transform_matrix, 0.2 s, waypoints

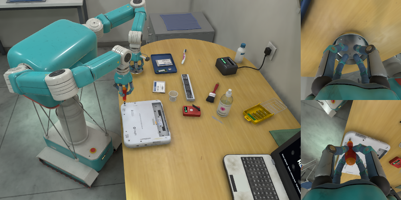R 442 -20 876, 2 1 -100, 99 17 2, 17, tips 0 -15 121, 14 0 122, 0 15 122, -16 0 122. L 332 292 775, 0 0 -100, 58 -82 0, 22, tips 0 18 123, 18 0 123, 0 -18 123, -18 0 123. Base. Camera 921 -764 1674, -30 65 -69, 90 44 3
right matrix: -0.168 0.986 0.016 0.442 0.986 0.168 0.007 -0.020 0.004 0.016 -1.000 0.876; gripper: 0.017; thumb: 0.000 -0.015 0.121; index: 0.014 0.000 0.122; middle: 0.000 0.015 0.122; ring: -0.016 0.000 0.122
left matrix: 0.818 0.576 -0.003 0.332 0.576 -0.818 0.000 0.292 -0.002 -0.002 -1.000 0.775; gripper: 0.022; thumb: 0.000 0.018 0.123; index: 0.018 0.000 0.123; middle: 0.000 -0.018 0.123; ring: -0.018 0.000 0.123
base: 0.000 0.000 0.000

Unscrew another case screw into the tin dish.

right matrix: -0.640 0.768 0.013 0.441 0.768 0.640 0.021 -0.021 0.008 0.024 -1.000 0.872; gripper: 0.002; thumb: 0.000 0.014 0.098; index: -0.025 0.007 0.086; middle: 0.005 -0.025 0.085; ring: 0.023 0.007 0.087
left matrix: 0.818 0.576 -0.003 0.332 0.576 -0.818 0.001 0.292 -0.002 -0.002 -1.000 0.775
